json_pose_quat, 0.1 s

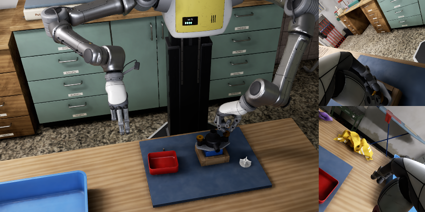R 577 -379 223, 0 0 -100, 100 0 0, 104, tips 9 -10 133, 26 112 135, 7 113 135, -11 43 72. L 600 6 147, 0 0 -100, 51 86 0, 7, tips 17 -39 134, 26 -62 135, 6 -62 136, -11 -43 72. Base. Camera 1642 -367 1061, -80 9 -59, 13 99 -3
{"right": {"position": [0.577, -0.379, 0.223], "rotation": [0.002, -0.707, -0.707, 0.001], "gripper": 0.104, "thumb": [0.009, -0.010, 0.133], "index": [0.026, 0.112, 0.135], "middle": [0.007, 0.113, 0.135], "ring": [-0.011, 0.043, 0.072]}, "left": {"position": [0.600, 0.006, 0.147], "rotation": [0.000, -0.265, -0.964, 0.002], "gripper": 0.007, "thumb": [0.017, -0.039, 0.134], "index": [0.026, -0.062, 0.135], "middle": [0.006, -0.062, 0.136], "ring": [-0.011, -0.043, 0.072]}, "base": [0.000, 0.000, 0.000]}

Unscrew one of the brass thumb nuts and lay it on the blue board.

{"right": {"position": [0.576, -0.379, 0.223], "rotation": [0.001, -0.707, -0.707, 0.000]}, "left": {"position": [0.599, 0.006, 0.149], "rotation": [0.002, -0.270, -0.963, -0.001], "index": [0.026, -0.061, 0.135], "middle": [0.006, -0.062, 0.135], "ring": [-0.010, -0.043, 0.072]}, "base": [0.000, 0.000, -0.001]}
